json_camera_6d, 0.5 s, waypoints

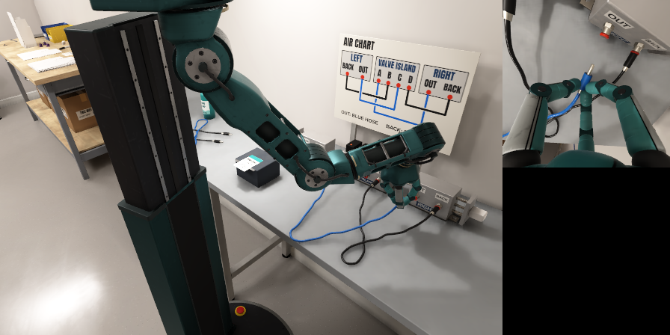R 422 97 945, 28 79 54, 56 32 -77, 5, tips 0 -18 152, 7 4 150, -5 3 148. Base. Camera 1575, -7 -83 -55
{"arm": {"position": [0.422, 0.097, 0.945], "rotation": [0.780, -0.516, 0.353, 0.558, 0.320, -0.766], "gripper": 0.005, "thumb": [0.000, -0.018, 0.152], "index": [0.007, 0.004, 0.150], "middle": [-0.005, 0.003, 0.148]}, "base": [0.000, 0.000, 0.000]}

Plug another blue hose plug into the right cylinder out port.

{"arm": {"position": [0.453, 0.105, 0.973], "rotation": [0.779, -0.494, 0.387, 0.578, 0.327, -0.747], "gripper": 0.029, "thumb": [0.000, 0.014, 0.132], "index": [-0.024, -0.014, 0.120], "middle": [0.023, -0.013, 0.121]}, "base": [0.000, 0.000, 0.000]}
